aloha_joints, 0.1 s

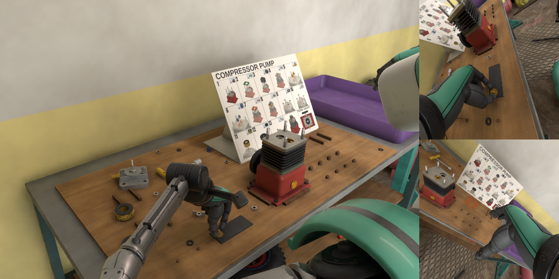R joints 130 90 -80 117 98 -90 19, 416 -345 286, 1 1 -100, 98 19 1, 96, tips 15 -12 123, 21 106 124, 4 106 125, -13 107 122, -28 104 102. L joints 71 71 -64 123 88 -58 -12, 444 172 30, 0 1 -100, -51 86 1, 6, tips 15 -32 124, 15 -63 126, 7 -43 74, -10 -40 66, -22 -39 59. Torso joints 196. Base. Camera -82 492 578, 78 -43 -46, -48 -87 1
[1.233, 1.243, -1.110, 2.148, 1.527, -1.006, -0.203, 0.07, 0.015, -0.032, 0.124, 0.015, -0.063, 0.126, 0.007, -0.043, 0.074, -0.010, -0.040, 0.066, -0.022, -0.039, 0.059, 2.271, 1.568, -1.393, 2.034, 1.708, -1.563, 0.324, 1.00, 0.015, -0.012, 0.123, 0.021, 0.106, 0.124, 0.004, 0.106, 0.125, -0.013, 0.107, 0.122, -0.028, 0.104, 0.102, 0.196, 0.000, 0.000, 0.000]

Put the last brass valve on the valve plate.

[1.227, 1.245, -1.113, 2.150, 1.522, -0.999, -0.203, 0.07, 0.015, -0.032, 0.124, 0.015, -0.063, 0.126, 0.007, -0.043, 0.074, -0.010, -0.040, 0.065, -0.021, -0.039, 0.058, 2.271, 1.568, -1.393, 2.034, 1.708, -1.563, 0.324, 1.00, 0.015, -0.012, 0.123, 0.021, 0.106, 0.124, 0.004, 0.107, 0.125, -0.013, 0.107, 0.122, -0.028, 0.104, 0.102, 0.196, 0.000, 0.000, 0.000]
